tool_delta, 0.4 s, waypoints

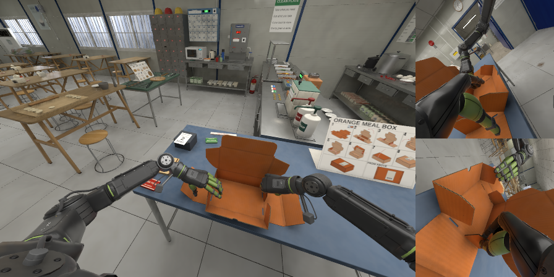R 264 571 354, 9 91 39, -97 -1 25, 0, tips 12 38 124, 17 50 125, 7 45 63, -10 43 56, -22 42 51. L -3 546 324, 41 91 -9, -87 42 27, 96, tips 15 12 123, 21 -106 124, 4 -106 125, -13 -107 122, -28 -104 102. Base. Camera 626, 0 61 80, 100 0 0

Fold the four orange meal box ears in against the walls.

R506499512500502499500t506525490i505476488m500500500r500500500l500500500 L505510503504500501500t500500501i500500500r500500500l500500500 B500500500
